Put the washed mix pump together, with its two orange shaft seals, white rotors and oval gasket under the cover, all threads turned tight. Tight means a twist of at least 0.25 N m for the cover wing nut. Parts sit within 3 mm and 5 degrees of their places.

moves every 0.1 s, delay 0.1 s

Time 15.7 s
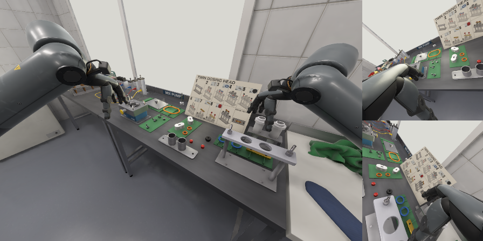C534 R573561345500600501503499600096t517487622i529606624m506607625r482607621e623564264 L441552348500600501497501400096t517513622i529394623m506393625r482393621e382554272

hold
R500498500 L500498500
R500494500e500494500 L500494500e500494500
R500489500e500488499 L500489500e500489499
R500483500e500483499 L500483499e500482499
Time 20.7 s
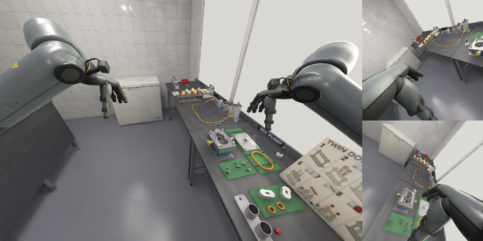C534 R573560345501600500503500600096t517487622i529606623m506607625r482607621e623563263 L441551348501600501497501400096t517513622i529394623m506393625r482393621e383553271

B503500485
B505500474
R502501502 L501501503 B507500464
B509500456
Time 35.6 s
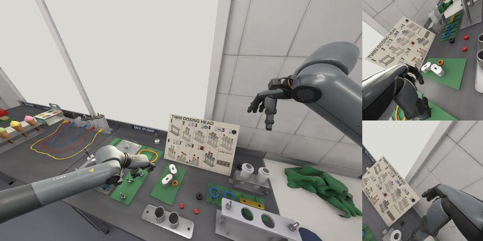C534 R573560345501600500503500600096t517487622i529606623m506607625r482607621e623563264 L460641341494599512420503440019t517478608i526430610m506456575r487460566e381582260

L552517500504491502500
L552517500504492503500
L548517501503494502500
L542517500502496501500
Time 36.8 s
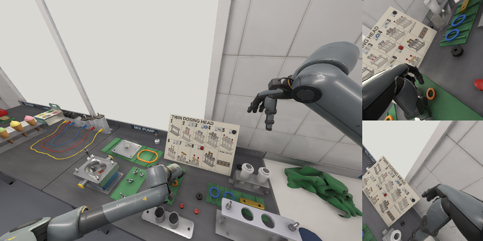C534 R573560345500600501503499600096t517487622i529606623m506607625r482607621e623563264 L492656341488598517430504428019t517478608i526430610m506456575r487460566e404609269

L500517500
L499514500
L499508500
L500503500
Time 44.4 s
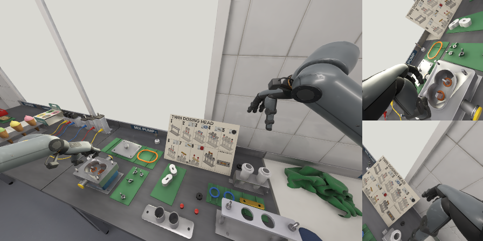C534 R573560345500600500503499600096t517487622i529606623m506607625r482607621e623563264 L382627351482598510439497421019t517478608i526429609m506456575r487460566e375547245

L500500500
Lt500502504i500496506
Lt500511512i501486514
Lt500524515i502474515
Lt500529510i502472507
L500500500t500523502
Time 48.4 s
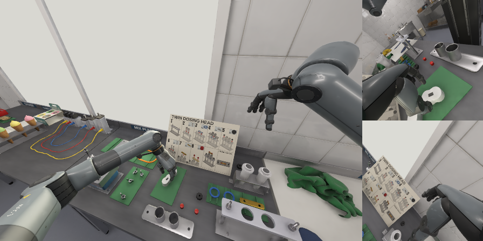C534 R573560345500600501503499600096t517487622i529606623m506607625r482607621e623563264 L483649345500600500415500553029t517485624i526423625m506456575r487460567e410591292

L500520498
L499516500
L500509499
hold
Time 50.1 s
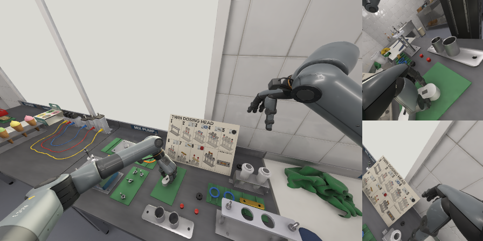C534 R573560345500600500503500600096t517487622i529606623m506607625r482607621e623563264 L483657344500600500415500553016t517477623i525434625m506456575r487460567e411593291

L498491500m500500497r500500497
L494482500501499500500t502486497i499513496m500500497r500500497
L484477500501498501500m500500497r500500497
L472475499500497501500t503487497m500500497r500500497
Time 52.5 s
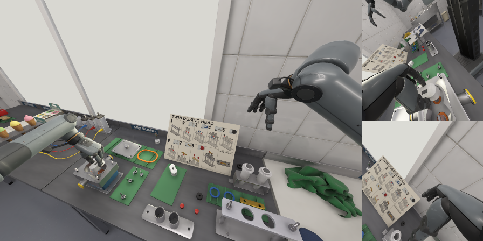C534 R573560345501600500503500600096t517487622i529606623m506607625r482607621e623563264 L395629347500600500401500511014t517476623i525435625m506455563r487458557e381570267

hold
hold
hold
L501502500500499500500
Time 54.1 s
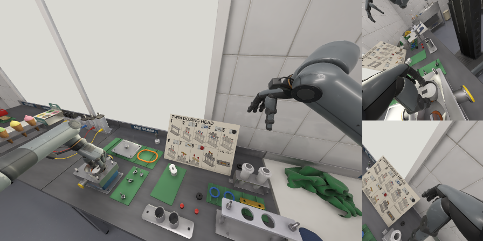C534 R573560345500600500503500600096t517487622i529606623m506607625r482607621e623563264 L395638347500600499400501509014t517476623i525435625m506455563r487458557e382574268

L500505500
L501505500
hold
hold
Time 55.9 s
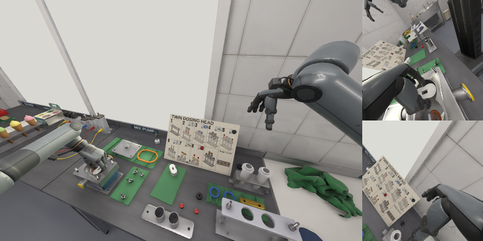C534 R573560345500600501503499600096t517487622i529606623m506607625r482607621e623563264 L395639347501600499400501509018t516479623i525434625m506455563r487458557e382575268

hold
Li501495500
L502495499i501494501
L502486499
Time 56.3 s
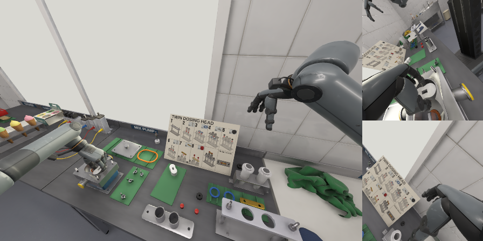C534 R573560345501600500503500600096t517487622i529606623m506607625r482607621e623563264 L395639347501600499400501509021t516480623i526431624m506455563r487458557e382574268

L506479499500499500500
L515477497500498500500i500497500m500500501r500500501
L526480496500496500500i500500499m500501505r500501505
L538485496500492500500i500501500m500502507r500501505
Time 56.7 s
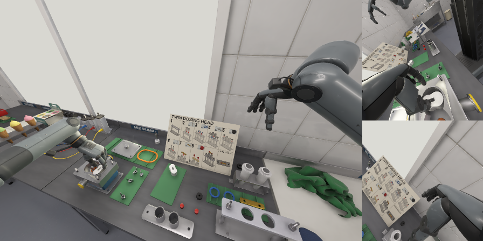C534 R573560345500600500503500600096t517487622i529606623m506607625r482607621e623563264 L400631346500600499400501507023t516480623i526427625m506455564r487458558e380571266

L547490498500489500500m500501508r500501506
L552495501500488500500m500500506r500501505e497494494
L554500504500488500500m500499504e500499500
L554505506501488500500r500500502e502503504
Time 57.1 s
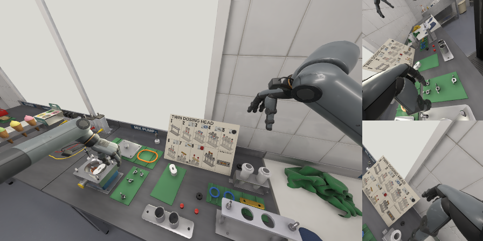C534 R573560345500600500503499600096t517487622i529606623m506607625r482607621e623563264 L423627346500600499401500489022t516480623i526428625m506456573r487460565e378568262

L553508508501488499500t501500500m500500502
L553509510501488499500r500500501
L551511512501488500500
L551512513501488500500
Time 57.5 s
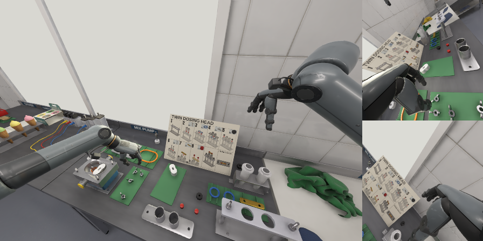C534 R573560345501600500503499600096t517487622i529606623m506607625r482607621e623563264 L446631350500600500404500472022t517480623i526428625m506456575r487460567e382573268

L552514513501488500500
L552515513501488500500
L551515513501488500500
L551516512501488500500
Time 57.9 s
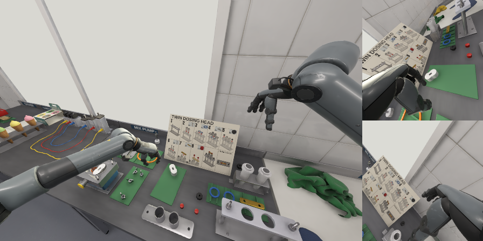C534 R573560345501600500503499600096t517487622i529606623m506607625r482607621e623563264 L468637356500600500411500455022t517480623i526428625m506456575r487460567e390582277

L549517510501490501500
L545518509501492501500
L535519506501494500500
L521518503
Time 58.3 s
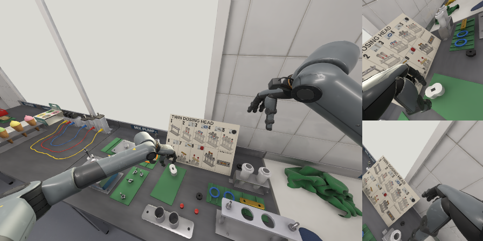C534 R573560345501600500503500600096t517487622i529606623m506607625r482607621e623563264 L485643359500600500416500445022t517480623i526428625m506456575r487460567e399590283

L509515501
hold
L499502500
hold
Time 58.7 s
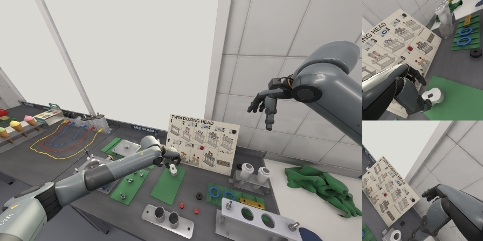C534 R573560345501600501503499600096t517487622i529606623m506607625r482607621e623563264 L489648360500600500417500444022t517480623i526428625m506456575r487460567e404594285

hold
L500510501t500504500i501495500
L499519501
L499521500t500504500
L500517500
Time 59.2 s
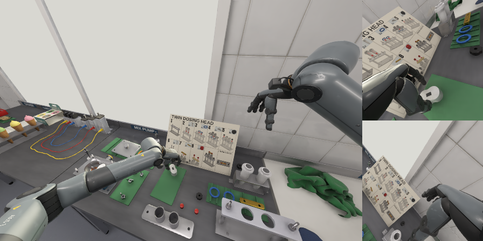C534 R573560345500600500503500600096t517487622i529606623m506607625r482607621e623563264 L489653360500600500417500444027t517483623i526423625m506456575r487460567e405596284

L500510500500499501500
hold
L500500500500500500500
hold
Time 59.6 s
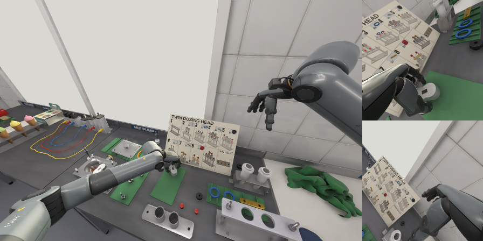C534 R573560345500600500503500600096t517487622i529606623m506607625r482607621e623563264 L489657360499600500418500443029t517484623i526423625m506456575r487460567e406597284

hold
Lt500496500i500503500
Lt500494500i500506500
hold
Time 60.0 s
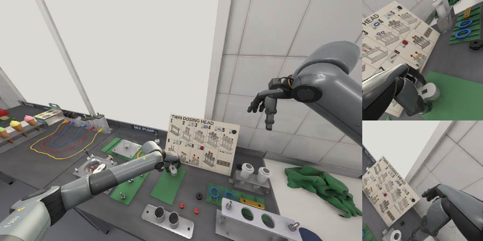C534 R573560345500600500503500600096t517487622i529606623m506607625r482607621e623563264 L489657360500600500417500443026t517483623i526424625m506456575r487460567e406597284

Lt500496500i500506500
Lt500496500i500506500
Li500506500
Lt500496500i500506500
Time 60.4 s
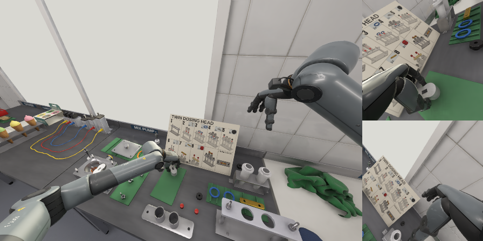C534 R573560345500600500503500600096t517487622i529606623m506607625r482607621e623563264 L489657360500600500418500443016t517477624i525433625m506456575r487460567e406597284

Lt500499500i500502499
Lt500495499i499507498m500500499r500500499
Lt501490498i499511497m500500497r500500497
L499498500t501487497i499513496
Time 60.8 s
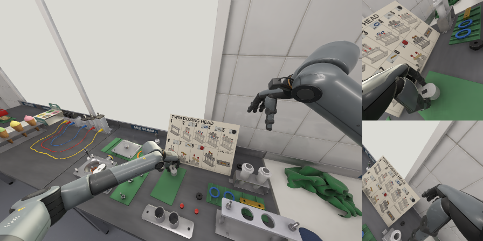C534 R573560345500600500503500600096t517487622i529606623m506607625r482607621e623563264 L489657360500600500418500443015t517476624i525434625m506456575r487460566e406597284

L498490500m500500497r500500497e495493502
L495481500500499500500t502486497i499513496m500500497r500500497
L485475501500496500500m500500497r500500497
L474472502500492500500t503486497i499513496m500500497r500500497
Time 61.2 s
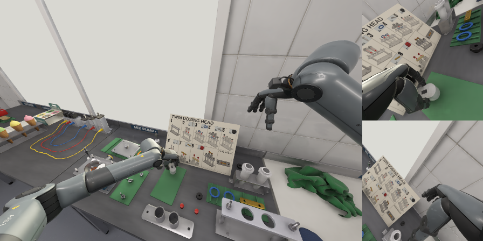C534 R573560345500600500503500600096t517487622i529606623m506607625r482607621e623563264 L487651360500600500418500442014t515476623i525435625m506456570r487460562e404594284

L463471502500488500500
L456470502500485500500m500500497r500499497
L453471502499484500500
L453472502499484500500t504486497m500500497r500499498
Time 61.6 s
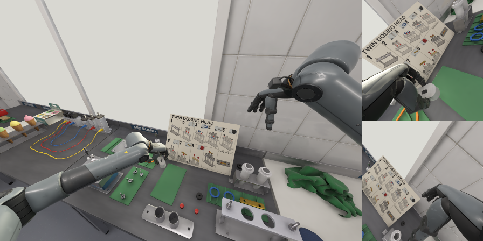C534 R573560345500600500503500600096t517487622i529606623m506607625r482607621e623563264 L471639361500600500431500428014t515476623i525435625m506456567r487459559e394588278

L452473502500484500500
L450476500500485500500
L449479499500486500500m500499498r500499499
L448480498500487501500e482470478
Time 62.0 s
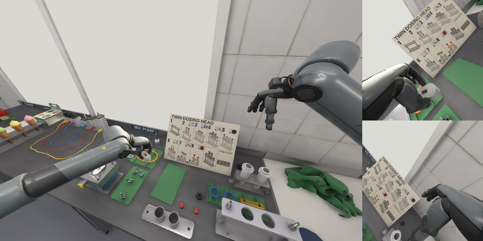C534 R573560345500600500503500600096t517487622i529606623m506607625r482607621e623563264 L447627361501600500451500413014t516476623i525435625m506456564r487458557e382577266

L447482497500487501500e484469477
L448485496500488500500
L446488494499488500500
L446491493500489500500
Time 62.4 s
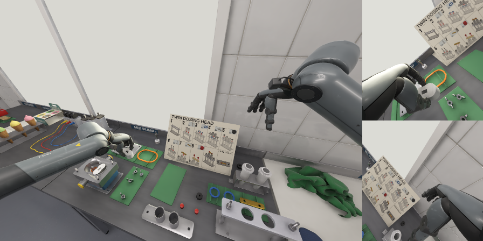C534 R573560345500600500503500600096t517487622i529606623m506607625r482607621e623563264 L424621359500600500468500405014t516476623i525435625m506455563r486458557e376564255

L446495491500490500500
L446499489500490501500
L446503489500491501500
L448508488500493500500
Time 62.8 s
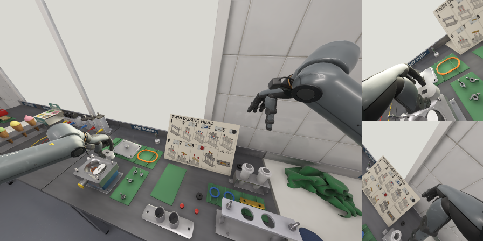C534 R573560345500600500503500600096t517487622i529606623m506607625r482607621e623563264 L403620356500600500481500402014t516476623i525435625m506455563r486458557e374553248

L452514488499495500500
L458518488499497501500
L472520492500498501500
L486518496
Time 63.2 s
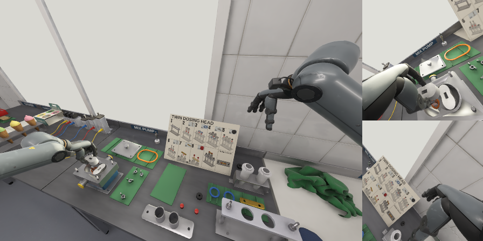C534 R573560345500600500503500600096t517487622i529606623m506607625r482607621e623563264 L383627351500600500488500401014t516476623i525435625m506455563r486458557e375545243

L496511498
hold
hold
hold
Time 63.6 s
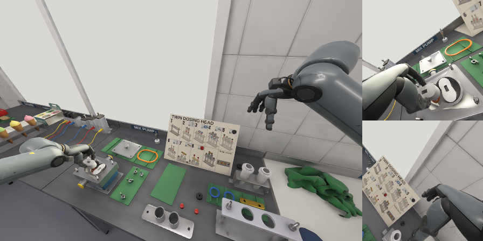C534 R573560345500600500503500600096t517487622i529606623m506607625r482607621e623563264 L382630350500600500488500401014t516476623i525435625m506455563r486458557e374547243

L500500500
L500502501500499499500
L500505501
L500506501499498500500
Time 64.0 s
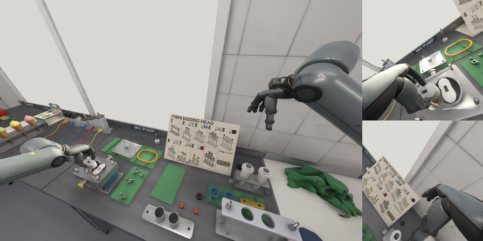C534 R573560345500600500503499600096t517487622i529606623m506607625r482607621e623563264 L382631350501600500489500401014t516476623i525435625m506455563r486458557e374548244

L500505500499498500500
L500505500
L500505500
L500505500
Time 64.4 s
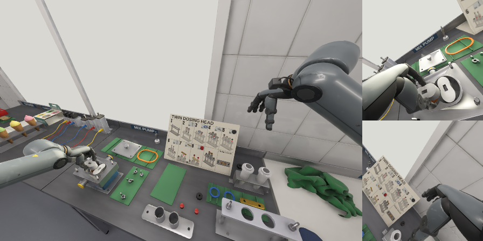C534 R573560345500600500503500600096t517487622i529606623m506607625r482607621e623563264 L382634350501600499491499400014t516476623i525435625m506455563r486458557e374550244

L501505500
L501505500
L500505500
L500505500
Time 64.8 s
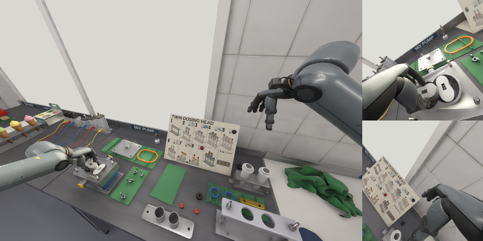C534 R573560345500600500503500600096t517487622i529606623m506607625r482607621e623563264 L382636351501600499491499400014t516476623i525435625m506455563r486458557e374553244

L500505500
L500506500
L500506500
L500505500
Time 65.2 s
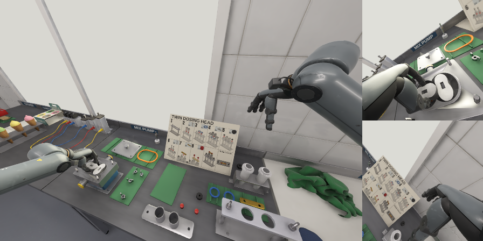C534 R573560345500600500503500600096t517487622i529606623m506607625r482607621e623563264 L382639351501600499491499400014t516476623i525435625m506455563r486458557e374556244

L500504500
L500500500
hold
hold
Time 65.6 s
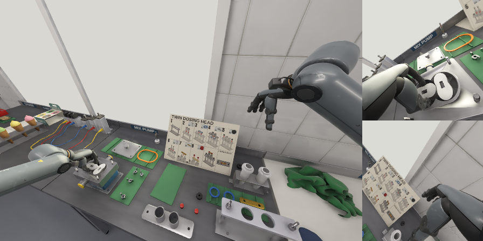C534 R573560345500600501503499600096t517487622i529606623m506607625r482607621e623563264 L382639351501600499491499400014t516476624i525435625m506455563r486458557e373556244

hold
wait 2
Lt503487497i499511497r500499500
Lt501494499i499505499
Lt500501500i500499500r500501500
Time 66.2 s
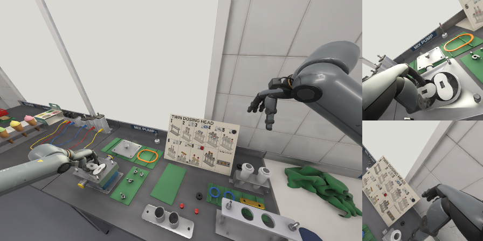C534 R573560345500600501503499600096t517487622i529606623m506607625r482607621e623563264 L382639351501600499491499400015t516476624i525435625m506455563r486457556e374556244

Lr500501500
L500500500t500501500i500498500
Lt500502500i500497500
Lt500504500i500495500
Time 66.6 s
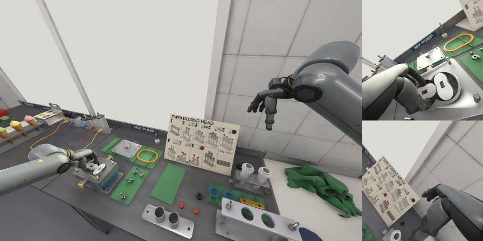C534 R573560345500600501503499600096t517487622i529606623m506607625r482607621e623563264 L382639351501600499491499400017t516478624i525434625m506455563r487458557e374556244

Li500495500
Lt501505500i501494500
Li501493501
L501500500t501506500i501492501
Lt500507500
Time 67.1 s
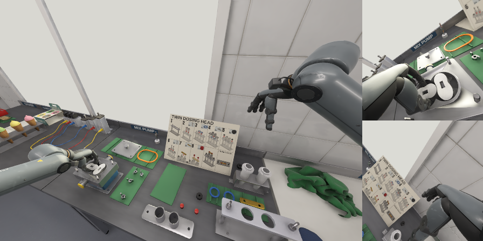C534 R573560345500600501503499600096t517487622i529606623m506607625r482607621e623563264 L382639351501600499491499400018t517478623i525433624m506455563r487458557e374556244

Li501491501
L500496500t500508500i501491501
L500488500i501490501
L500480500t500508501
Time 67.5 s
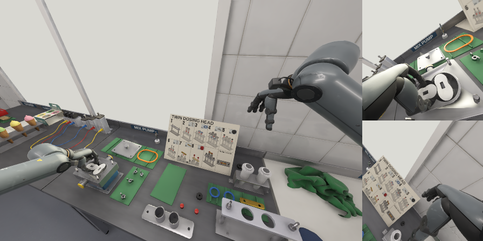C534 R573560345501600500503499600096t517487622i529606623m506607625r482607621e623563264 L382638351501600499491499400022t517481623i526430625m506455563r487458557e374555244

L501474501t500504501i501494501m500501503r500501502
L500476500t500496500i500503499m500501512r500502510
L500482500t500497500i500501500
L500491500t500497500i500502500
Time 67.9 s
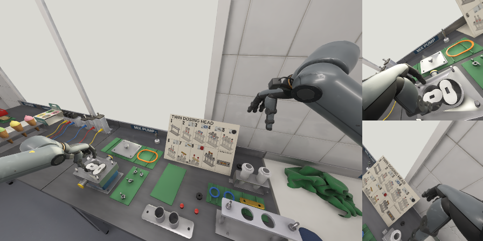C534 R573560345500600500503499600096t517487622i529606623m506607625r482607621e623563264 L382627351501600499491499400027t517484623i526425625m506457573r487460565e375546244

Lt500494499i499505499m500500501r500500501
Lt500499500i500501500
L500499500i500501500m500500501r500500501
L500499500t500497500i500504500m500499500r500499500
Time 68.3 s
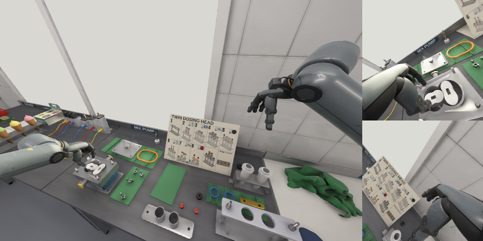C534 R573560345500600500503500600096t517487622i529606623m506607625r482607621e623563264 L382627351501600499491499400023t517481623i526427625m506457574r487460566e375545243

Lt500498500i500502500m500500501
Lt500507502i501492502m500499514
Lt500518502i502477502m500482537
Lt500527499i503468498m500450546r500501501
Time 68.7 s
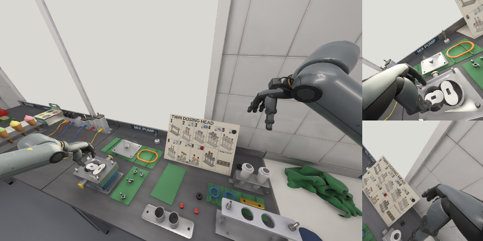C534 R573560345500600500503499600096t517487622i529606623m506607625r482607621e623563264 L382627351501600499491499400028t517485625i526423626m506457584r487459566e375545244

Lt501521498m500442532
Lt500516497m500456511
hold
Lm500493500
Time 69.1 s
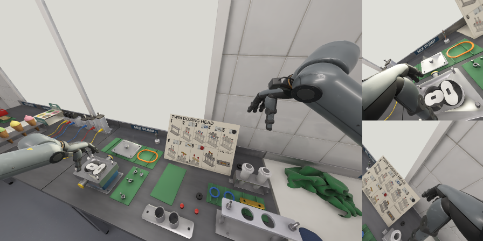C534 R573560345500600500503500600096t517487622i529606623m506607625r482607621e623563264 L382627351501600499491499400096t517510623i529396624m506397625r487460567e375545244

Li500499500m500497500
hold
Li500499500
L503499500t500499500i500501500m500501500
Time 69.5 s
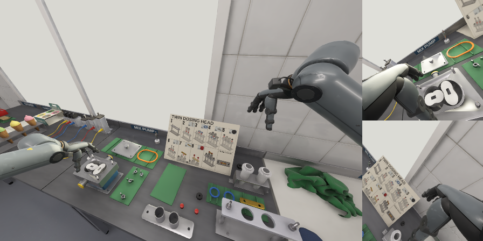C534 R573560345500600500503500600096t517487622i529606623m506607625r482607621e623563264 L382627351501600499491499400096t517513622i529394623m506393625r487460567e375545244

L513498501
L525497504
L536497507500502500500
L545497510501503499500
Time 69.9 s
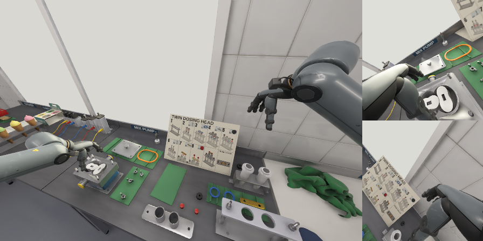C534 R573560345501600500503499600096t517487622i529606623m506607625r482607621e623563264 L389626352501600499491499400096t517512622i529395624m506394625r487460567e375546244

L548499513501504499500
L548502516500504500500
L547504519500505500500
L546507522501505500500
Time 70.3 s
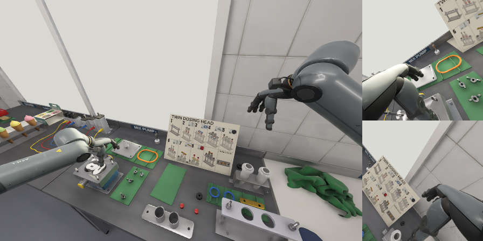C534 R573560345501600501503499600096t517487622i529606623m506607625r482607621e623563264 L410626358501600499485499401096t517512622i529395624m506394625r487460567e374560249

L543511525501505500500
L540514527501505500500
L537518529501505500500
L534522529501506500500
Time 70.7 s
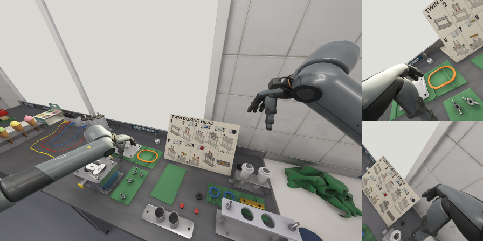C534 R573560345501600501503499600096t517487622i529606623m506607625r482607621e623563264 L430632371501600500476500403096t517512622i529395624m506394625r487460567e383580266

L531526530501506499500
L527530529501505500500
L522533525502505500500
L517533520502504500500
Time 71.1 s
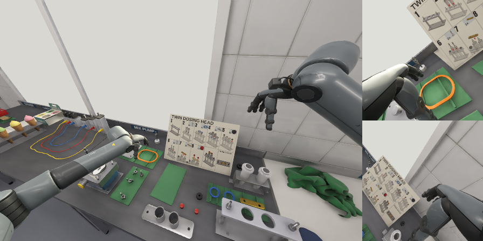C534 R573560345501600501503499600096t517487622i529606623m506607625r482607621e623563264 L441642382501600500469501405096t517512622i529395623m506394625r487460567e392587276

L509528511
L503520504
L499511501
hold
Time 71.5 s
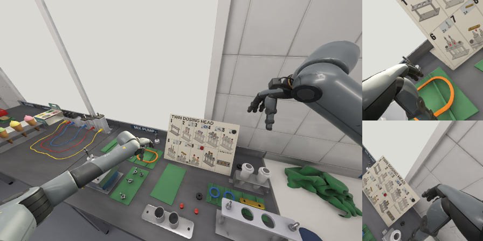C534 R573560345500600500503499600096t517487622i529606623m506607625r482607621e623563264 L445653387501600502466502406096t517512622i529395623m506394625r487460567e399593281

hold
hold
hold
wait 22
L500507499500501500500
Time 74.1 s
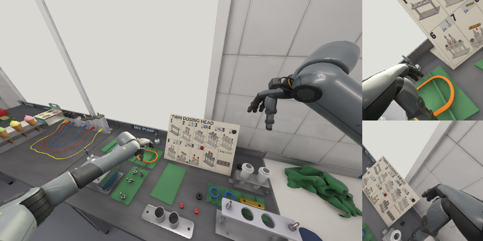C534 R573560345500600500503500600096t517487622i529606623m506607625r482607621e623563264 L445653387501600502467502406096t517512622i529395623m506394625r487460567e399593281

L500513498
L500515499e502502501
L500511500
L500506500
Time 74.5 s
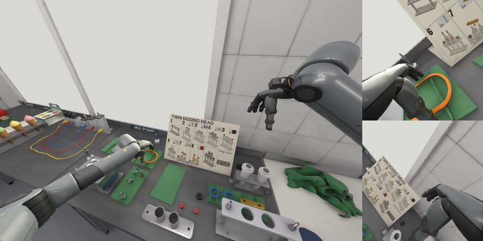C534 R573560345500600501503499600096t517487622i529606623m506607625r482607621e623563264 L445658386501600502466502406096t517512622i529395623m506394625r487460567e400594281

hold
hold
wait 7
Lt500490502i499508501m500504500
Lt500489502i499509501
